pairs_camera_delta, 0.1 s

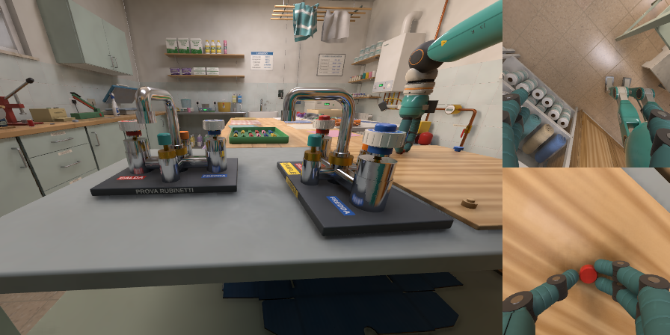R 452 -61 532, 3 93 37, 75 -26 60, 18, tips 0 -17 144, 12 17 145, -12 18 146. L -406 -18 -250, 0 94 34, 70 -24 68, 126, tips 0 75 145, 12 -74 147, -12 -74 147. Base. Head -46 20. Camera 1014, 0 -94 -34

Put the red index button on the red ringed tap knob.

R: position x=+1 y=+0 z=+0 grip=+10 thumb thumb_x=+0 thumb_y=-4 thumb_z=+2 index index_x=+0 index_y=+3 index_z=+2 middle middle_x=+0 middle_y=+2 middle_z=+1 | L: position x=+0 y=+0 z=+0
